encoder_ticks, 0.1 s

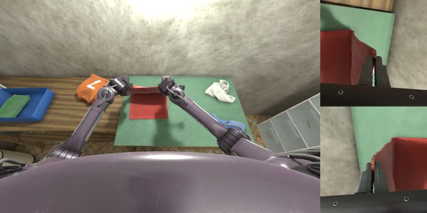R joints 28 12 -49 81 4 -63 -44, 628 -31 166, 65 0 -76, -76 -1 -65, 3. L joints 14 23 -22 90 -16 -57 -46, 629 206 167, 65 1 -76, 76 1 65, 3. Torso joints 845. Base. Head 0 60. Camera 123 1 779, 50 0 -87, 0 -100 0
2363,2184,1496,2971,2094,1326,1542,3,2211,2309,1803,3077,1863,1405,1524,3,845,0,0,2048,2047,2731

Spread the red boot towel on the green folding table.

2339,2186,1515,3001,2073,1295,1542,0,2188,2301,1828,3102,1826,1373,1536,0,845,0,0,2048,2048,2731
